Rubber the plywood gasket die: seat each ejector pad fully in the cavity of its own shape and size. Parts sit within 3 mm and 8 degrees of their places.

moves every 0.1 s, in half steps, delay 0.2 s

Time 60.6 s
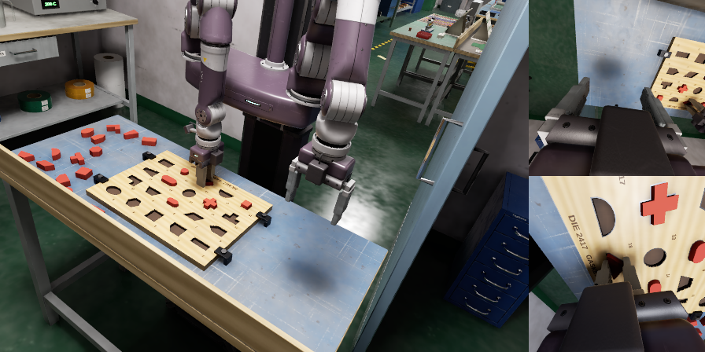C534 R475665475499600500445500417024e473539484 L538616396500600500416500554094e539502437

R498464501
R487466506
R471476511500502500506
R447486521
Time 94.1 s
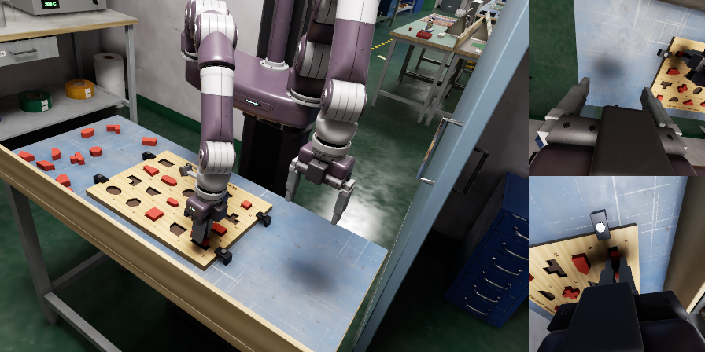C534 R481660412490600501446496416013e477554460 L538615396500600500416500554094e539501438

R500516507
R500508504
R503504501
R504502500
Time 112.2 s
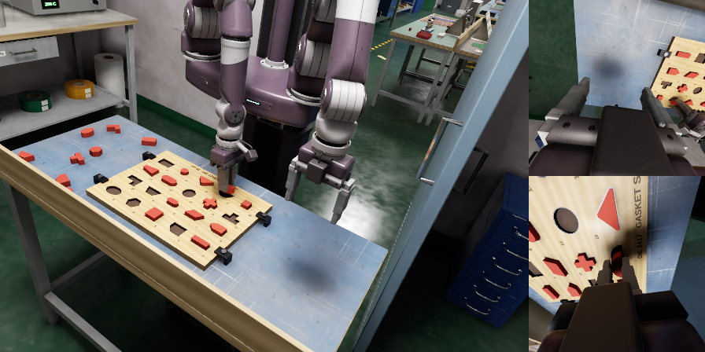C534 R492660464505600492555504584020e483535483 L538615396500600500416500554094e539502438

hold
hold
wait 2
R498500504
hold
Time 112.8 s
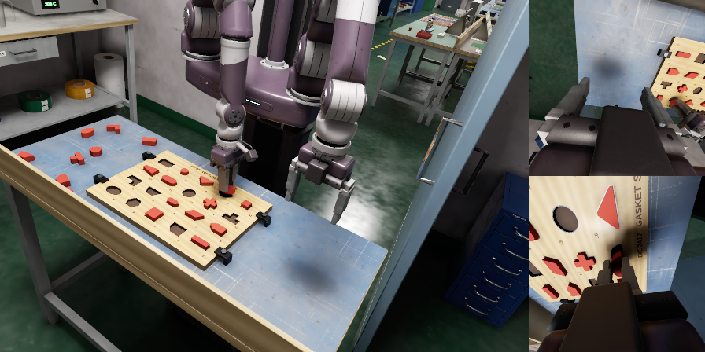C534 R492660464505600492554504584020e483535483 L538615396500600500416500554094e539502438

R499498503
hold
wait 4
R496508505
R494516509
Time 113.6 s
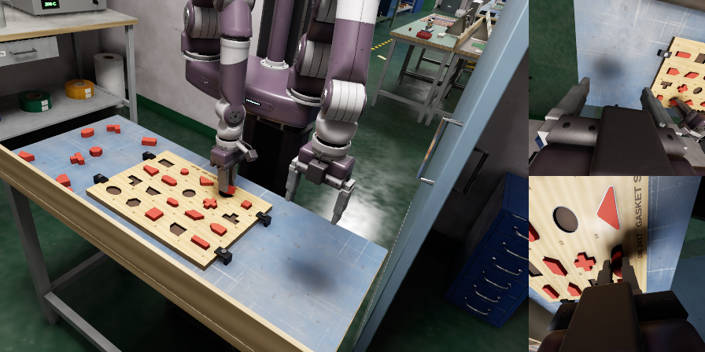C534 R492660464505600492554504584020e483535483 L538615396500600500416500554094e539502438

R495516508
R498510504
R498504504
R496502505
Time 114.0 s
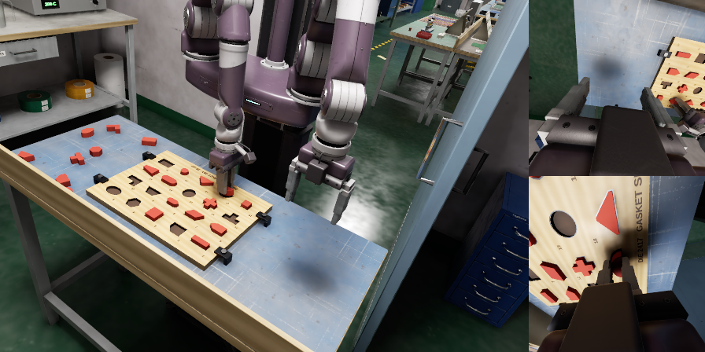C534 R491662465505600492554504584020e482537484 L538615396500600500416500554094e539502438

R498504504
R499506503
R501508502505500504500
R502508499512500509500
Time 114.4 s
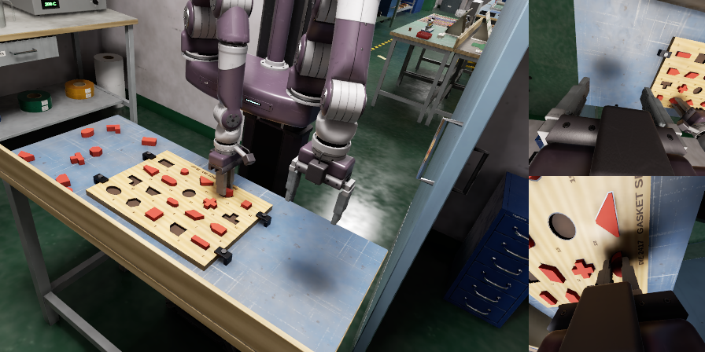C534 R491664465505600492554504584020e482539484 L538615396500600500416500554094e539502438

R500508500514500510500
R499506503508500505500
R500502500
hold
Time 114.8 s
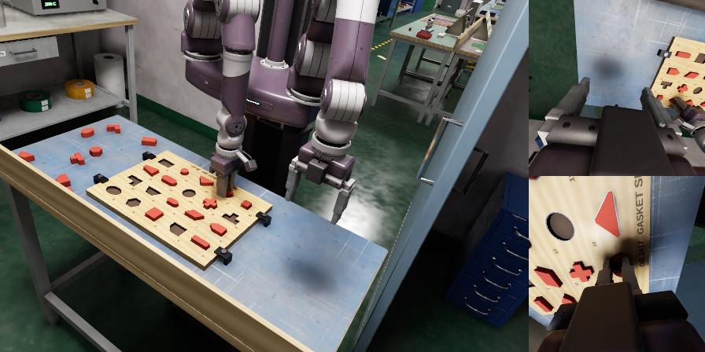C534 R491665465500600499554501584020e487539475 L538615396500600500416500554094e539502437

hold
hold
R500500500500500500512
R500496500
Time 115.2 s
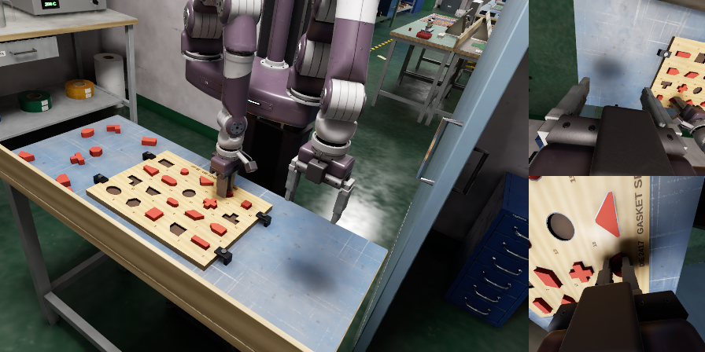C534 R491665465500600500554500584020e487539474 L538615396500600500416500554094e539502438

R500478500
R498464501
R486466504500498500500
R469476503500494500500
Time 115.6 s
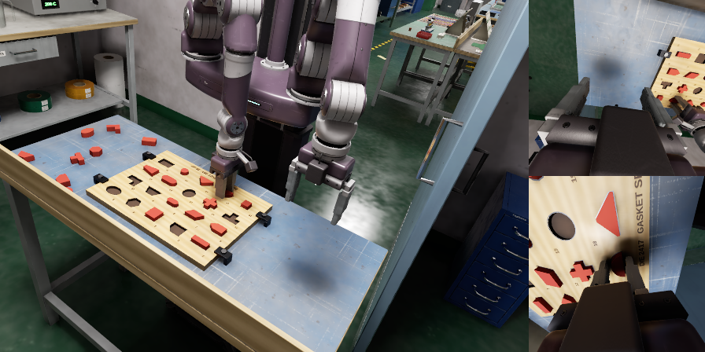C534 R491664465500600500554500584032e487537473 L538616396500600500416500554094e539502438

R443486503500490500503
R417492507500484500500
R395496516500482500500
R379498525500480500500
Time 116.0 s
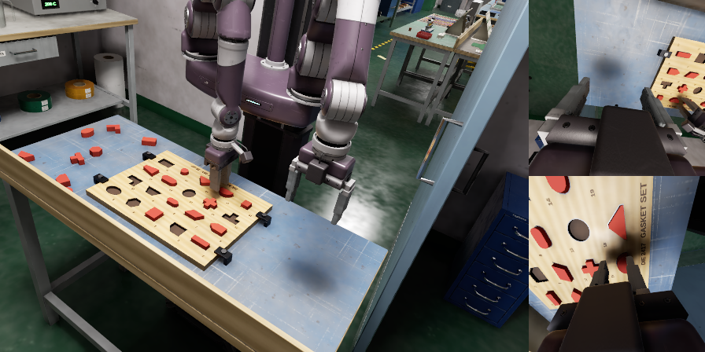C534 R485658465500600500551500586035e481532474 L538615396500600500416500554094e539502438

R377498541498480501500
R380498553498478501500
R389500568499478503503
R397500580501480502500
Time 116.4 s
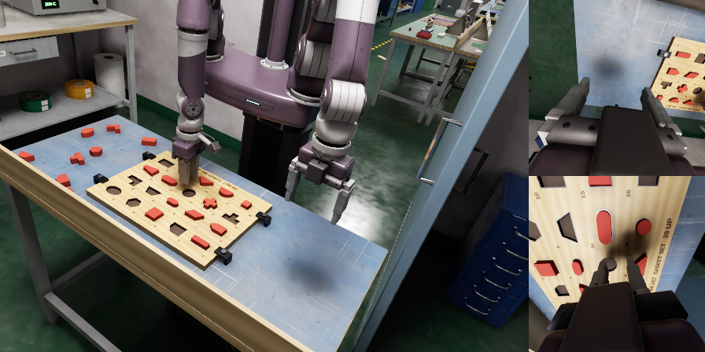C534 R461658469501600500538500592035e460532479 L538615396500600500416500554094e539502438

R409500592501480502500
R417500601501480502500
R429500610499478503500
R442500611501480502500
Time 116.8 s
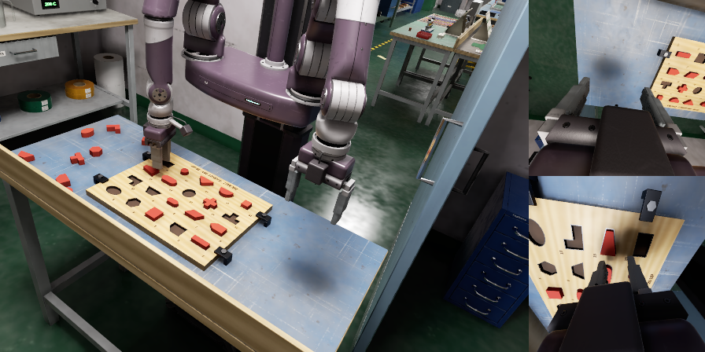C534 R439658485501600500524500597038e442532494 L538615396500600500416499554094e539502437

R461500592501484502503
R475500570502488503500
R481500557504490502500
R483502553503492501500e466500526
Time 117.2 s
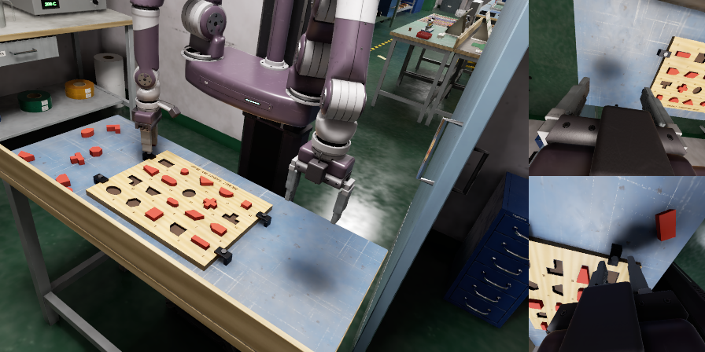C534 R426658506501600499510501599041e433532514 L538615396500600500416500554094e539502437

R484502557501490502500e464500529
R484504569498488501500e446502538 Le501496497
R487508569498488501500e438506541
R491512550500490500500e460512534
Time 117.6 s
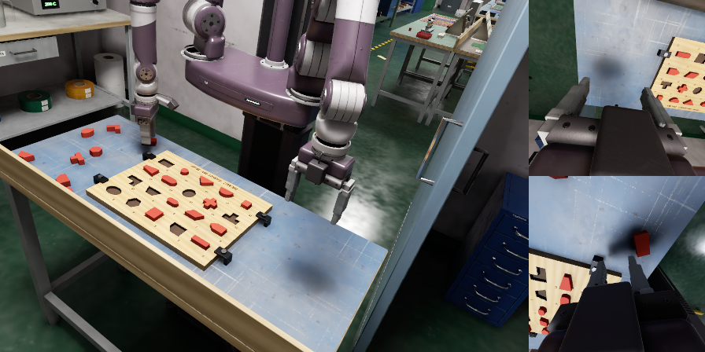C534 R422658518500600500503500600041e429532522 L538615396500600500416500554094e539502437

R492510529e479510520 Le499502506
R498506513503498501500
hold
hold
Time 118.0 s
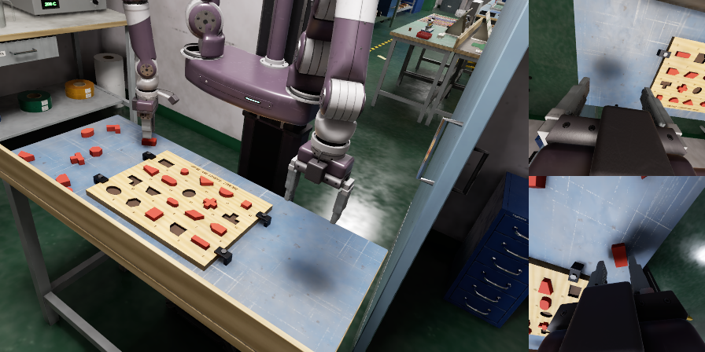C534 R419660529500600499496501600041e419533529 L538615396500600500416500554094e539501437

hold
hold
hold
hold
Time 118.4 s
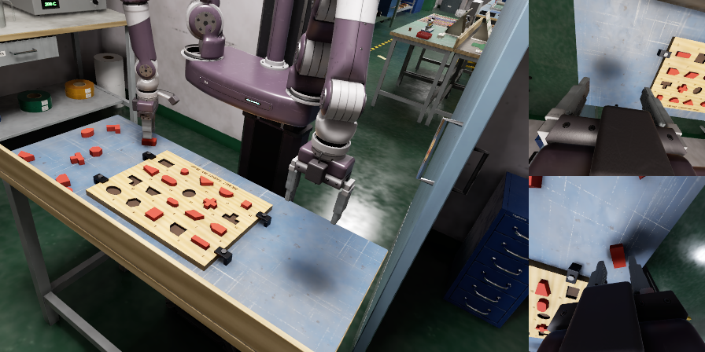C534 R419660529500600500496500600041e419534529 L538615396500600500416500554094e539502437

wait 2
R498512504e481514500
R495526508e466528502
R497532507e466534502 Le500502500
R499530503498500501492e470532497
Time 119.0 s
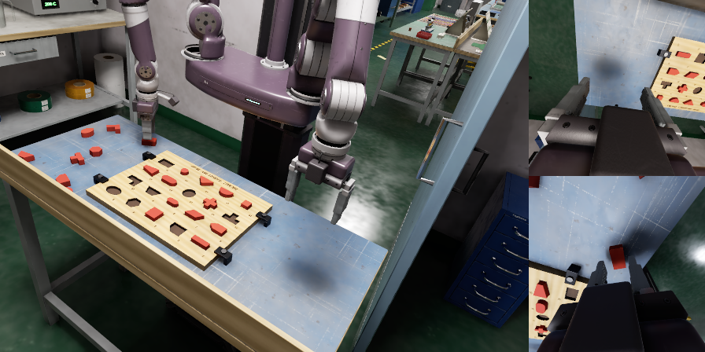C534 R419662529500600500496500600041e418535529 L538615396500600500416500554094e539502437

R501518502
R501508502
hold
hold
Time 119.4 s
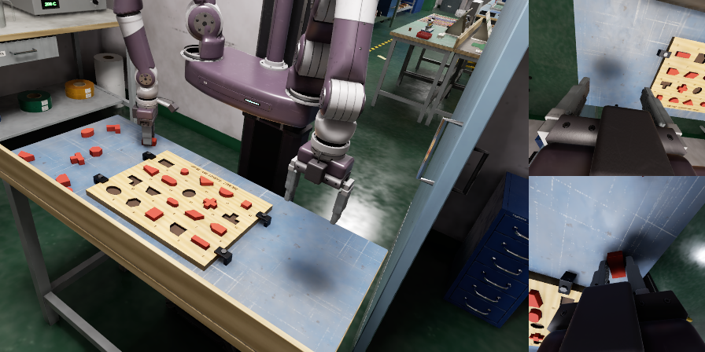C534 R419668530500600500496500600033e412541529 L537615396500600500416500554094e539502438

R500498500500500500467
hold
hold
hold
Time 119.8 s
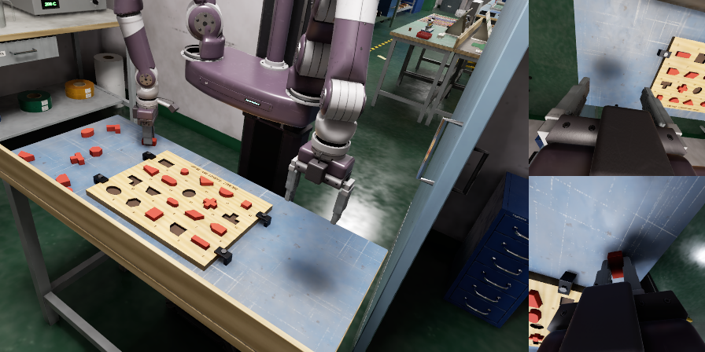C534 R419668530500600500496500600024e412541529 L538615396500600500416500554094e539502438

R501496502
R501478502
R500460500
R504456491500506500500
R504462476502512499500
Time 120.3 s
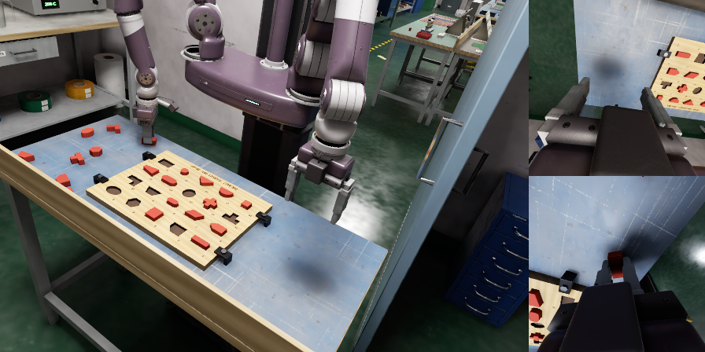C534 R419666530500600500496500600023e412540529 L538615396500600500416500554094e539502438

R508472455502520499500
R514482435500528500500
R525490419498536501500
R539496410497540499500
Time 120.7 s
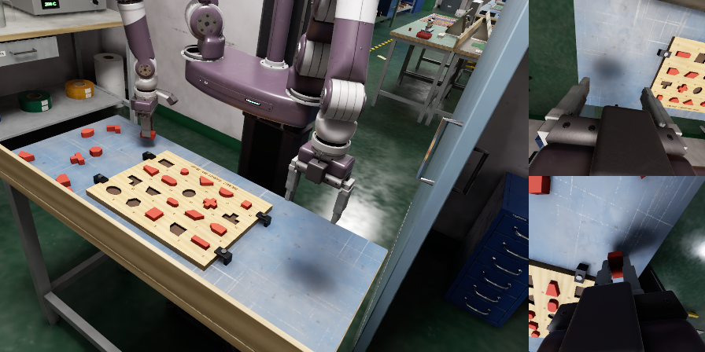C534 R420658525500600501504499600023e416531523 L538615396500600500416500554094e539502438

R555498414497540499500
R567502426497540499500
R570504445492536498500
R563508465485532495500
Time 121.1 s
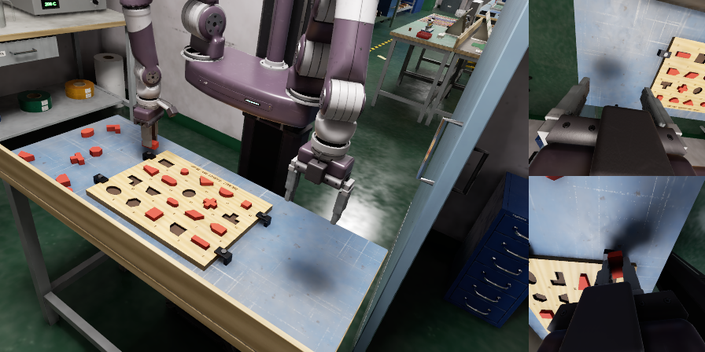C534 R427657506499600501531499595023e427530505 L538615396500600500416500554094e539502438

R548510482484524493500
R532512492486514492500
R515508498491506496500
hold
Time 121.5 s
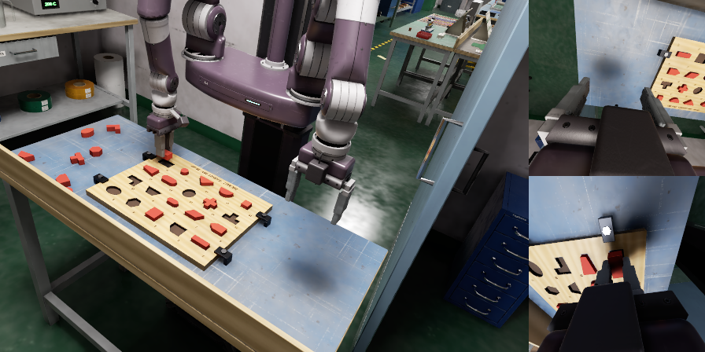C534 R439658497500600495550504586023e437532496 L538615396500600500416500554094e539502438

hold
hold
R501498502
hold
hold
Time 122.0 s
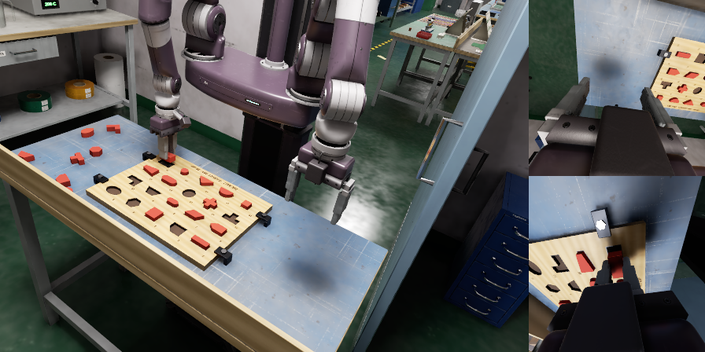C534 R442660497502599490554508584023e437534496 L538615396500600500416500554094e539502438

hold
R497508502
R496518500
R496518500
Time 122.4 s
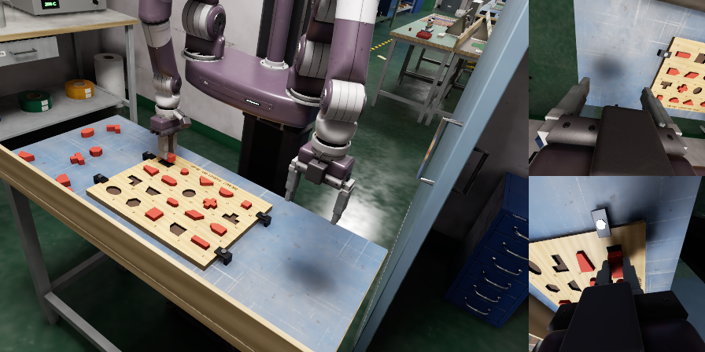C534 R442660496502599490554508584023e437534496 L538615396500600500416500554094e539502438

R497510499
R498504504
R497502507
R499504506
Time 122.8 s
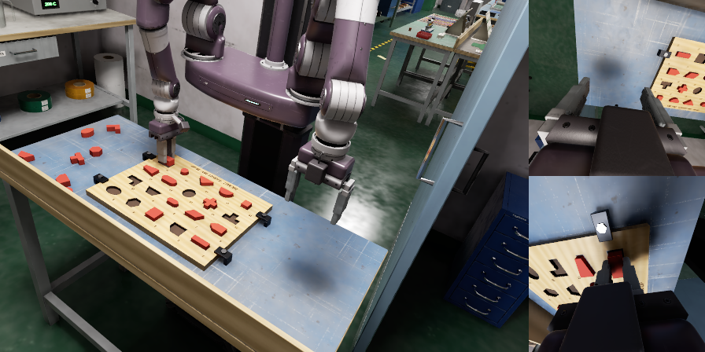C534 R441663496502599490554508584023e436537495 L538615396500600500416500554094e539502438

R499508503
R498512501511498503500
R500510500522498505500
R500506500517500504500
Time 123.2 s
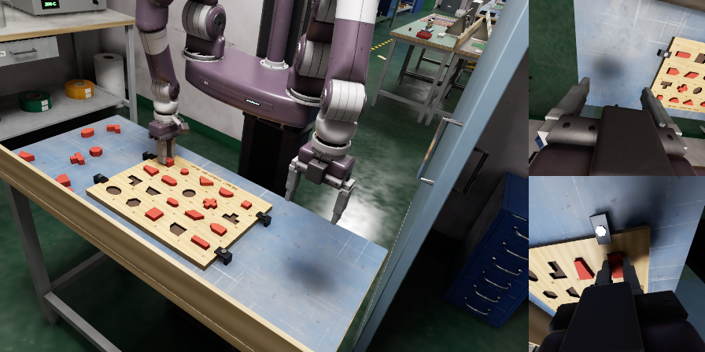C534 R441665497502599490554507584023e435538495 L538615396500600500416500554094e539502438

R500502500
hold
hold
R499502503501500502512
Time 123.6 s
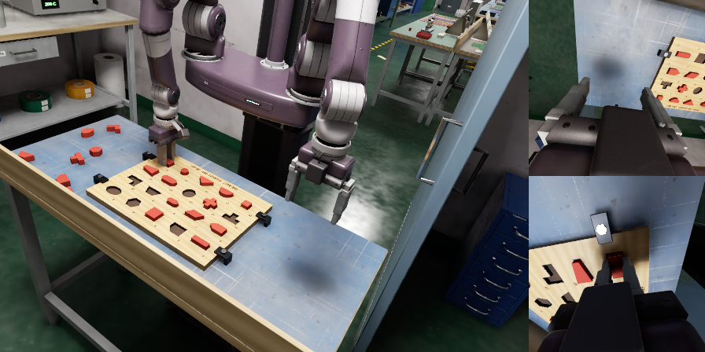C534 R441665496500600499553500585023e439539492 L538615396500600500416500554094e539502438

R499496503
R499480503
R498466504e506464517
R488468507500496500500e496468524
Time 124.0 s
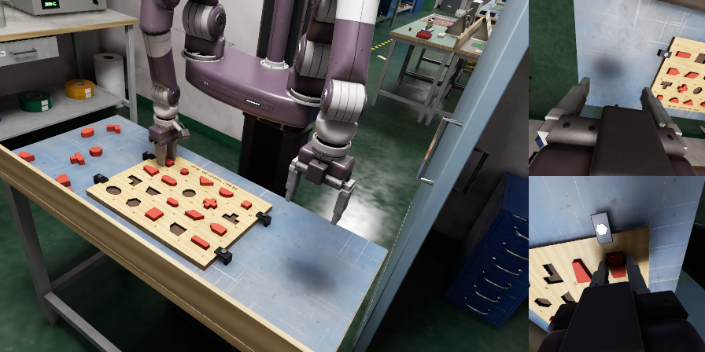C534 R441665496500600500553500585035e439539492 L538616396500600500416500554094e539502438

R475476513500490500504
R453486522500478500500
R433492532500470500500
R416496547500464500500
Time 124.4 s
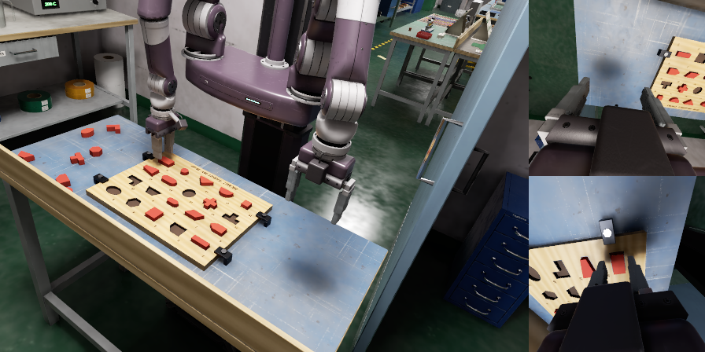C534 R438659498500600500548500588039e438532496 L538615396500600500416500554094e539501437

R406498561500460500504
R404498569500458500500
R409498573500458500500e431500578
R414500577501458502500e425502572 Le500498500
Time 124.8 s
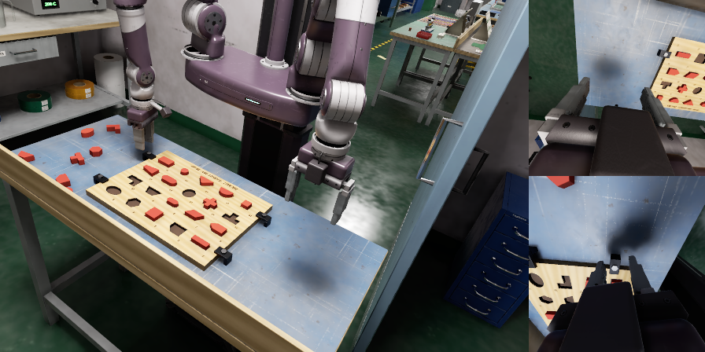C534 R419658509501600499524500597043e422531508 L538615396500600500416500554094e539502437

R416500580501460502504e423502573 Le501500502
R419500586501460502500e429502579 Le500502504
R425502589499460503500e450504583
R439506580499462503500e470510573
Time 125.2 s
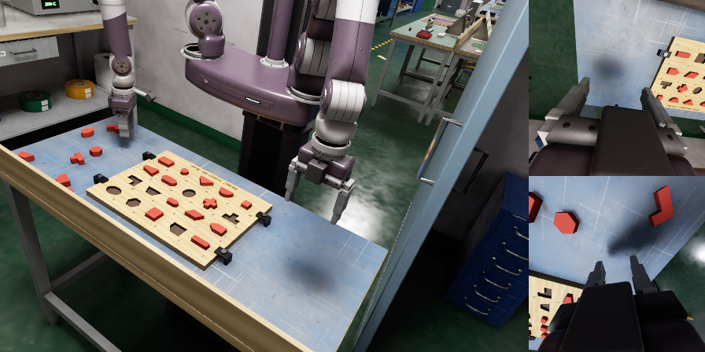C534 R401658525501600500494500600047e406531524 L538615396500600500416500554094e539501437

R452508567501466502500e478512559
R466508547500476500500e486512539 Le501498497
R478508530500486500500
R488504515501494502500
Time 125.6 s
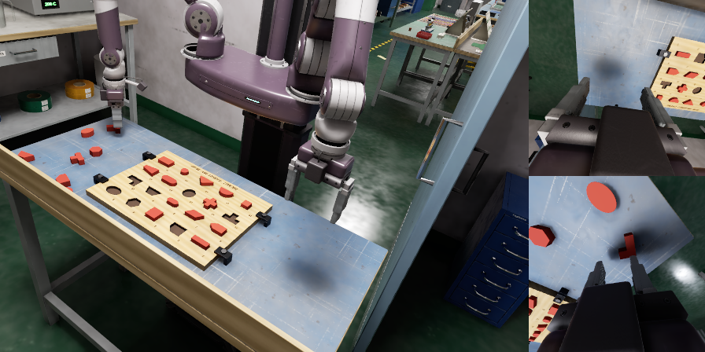C534 R389660541500600499469501595047e397533540 L538615396500600500416500554094e539502437

hold
hold
hold
hold
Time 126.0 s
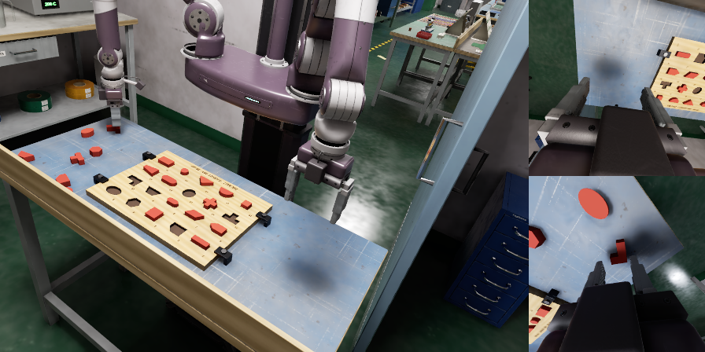C534 R387661544500600500465500594047e395534543 L537615396500600500416500554094e539502437

hold
R495512503500502500500
R491524505
R493530504500502500500
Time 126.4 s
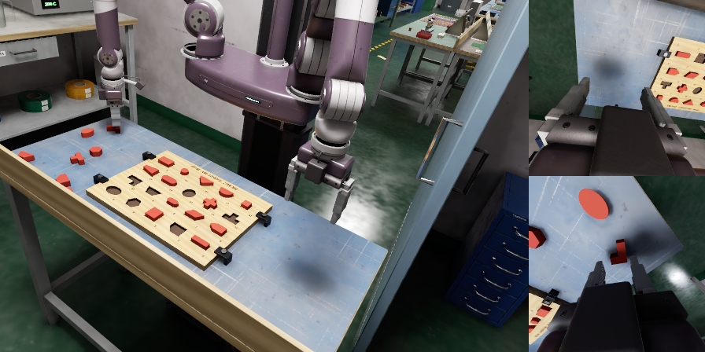C534 R387661544500600500465500594047e396534543 L538615396500600500416500554094e539502437

R497528502500502500493
R501518502
R503508501500500500460
hold
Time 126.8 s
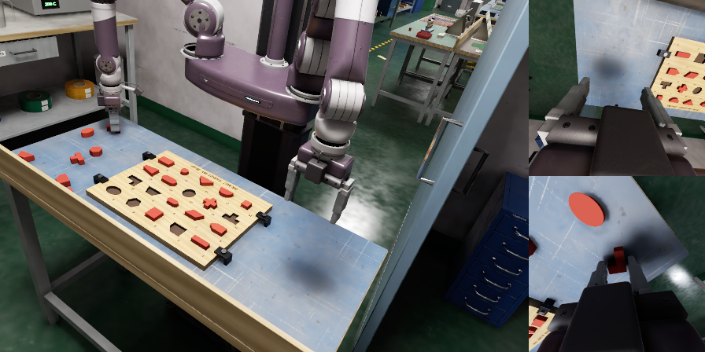C534 R386667544500600500466500594040e394540544 L537615396500600500416500554094e539502437

hold
hold
R503496501
R503478501
R502460499
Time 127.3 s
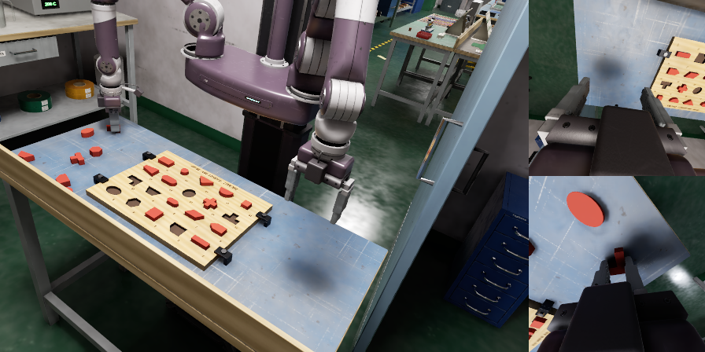C534 R386668544500600500466500594029e394541544 L538615396500600500416500554094e539502437

R505454490500504500500
R513462475500510500500
R525474454500518500500
R538484432500526500500
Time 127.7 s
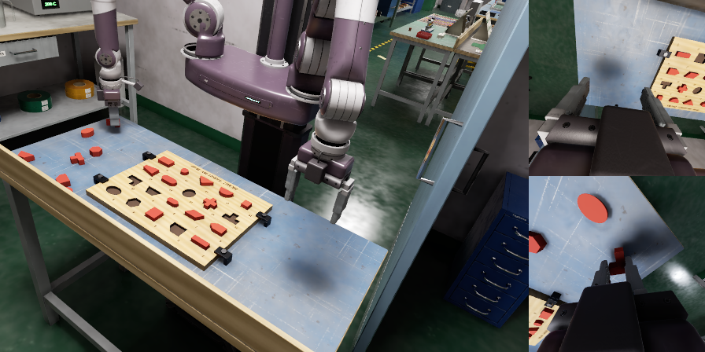C534 R386660543500600500468500595029e395535543 L538615396500600500416500554094e539502437

R548490414500532500500e501488417 Le501500502
R555494402500534500500
R556498397500534500500
R555500395500534500500
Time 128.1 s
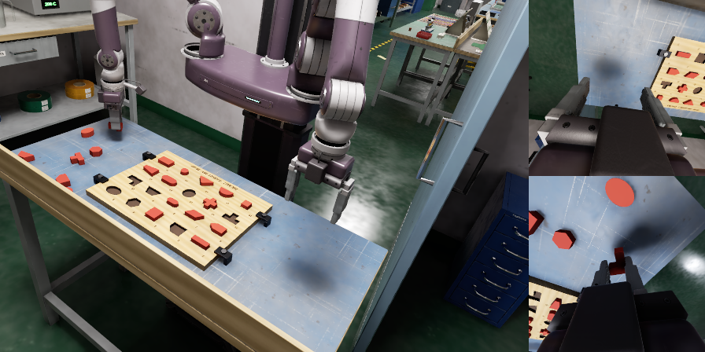C534 R394657527500600501487499599029e398530530 L538615396500600500416500554094e539502437

R558500396498536501500
R555500395498536501500
R553498396497534499500
R552498395497534499500
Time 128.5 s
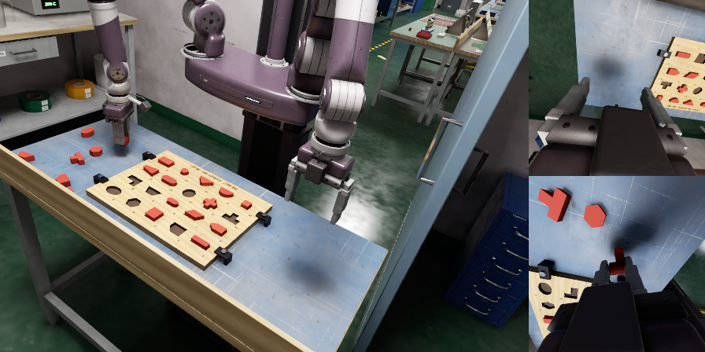C534 R406657504499600501513499599029e405530507 L538615396500600500416500554094e539502437

R552500395497536499500e564502418 Le501500502
R550502398500536500500e563510428
R546506411501532494500
R539508426503526489500
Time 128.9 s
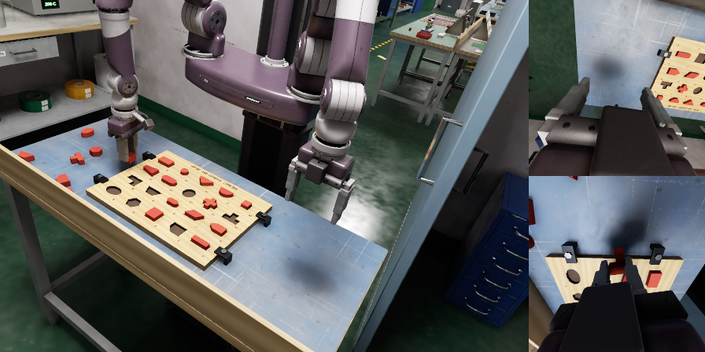C534 R417657482500600501537500593029e419530488 L538615396500600500416500554094e539502438

R527506445502518485500
R518508468502512485500
R509508485
hold
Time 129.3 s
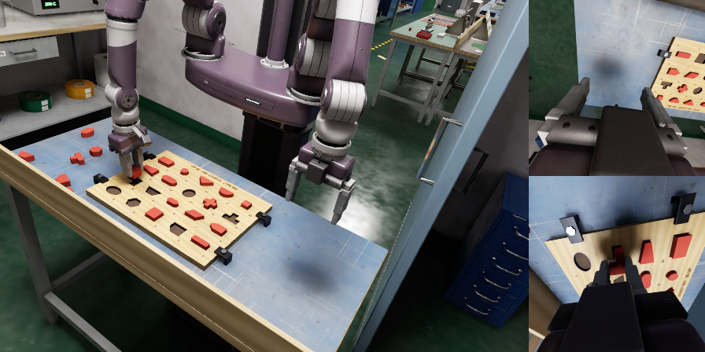C534 R425659468508600503552494585029e428533481 L538615396500600500416500554094e539502438

hold
hold
hold
R499498503
hold
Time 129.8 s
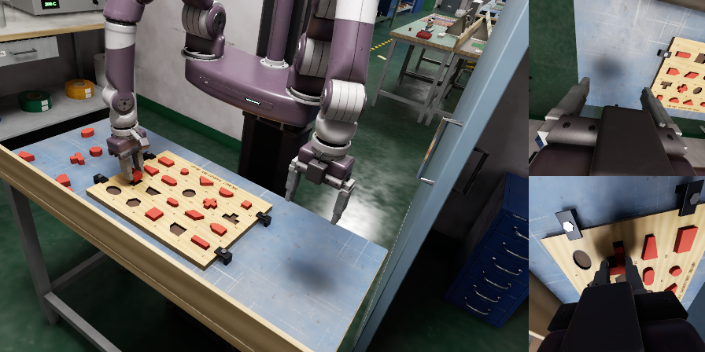C534 R426660467510599503553492584029e428535481 L538615396500600500416500554094e539502438

R499498503
R500498504
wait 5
R498508504499502498500
R496518505
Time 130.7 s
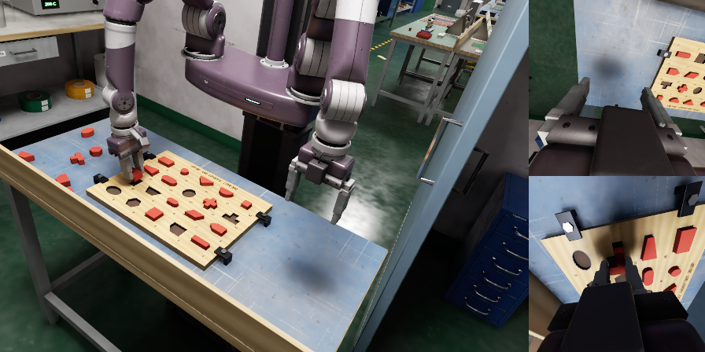C534 R426660467510599503553492584029e428535481 L538615396500600500416500554094e539502438

R496518505
R497510502
R497504502
R497502502
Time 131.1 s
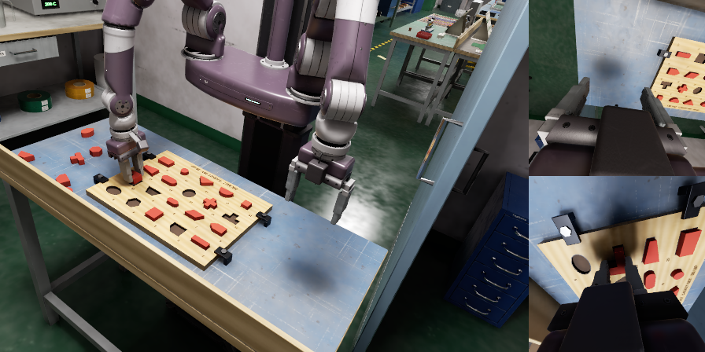C534 R425663468511599502554492584029e427538481 L538615396500600500416500554094e539502438

R497504502
R497508502499500503500
R499512506498500513500
R500512504495500522500
